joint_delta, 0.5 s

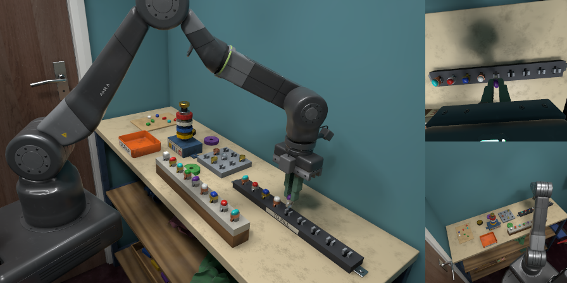R joints 45 49 68 0 64 -30, 429 -466 80, -1 0 -100, -26 -97 0, 10. Torso joints 427. Base. Camera -222 -729 541, 71 56 -43, 63 -78 3

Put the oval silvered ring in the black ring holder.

R500504502499494501490 B500500500
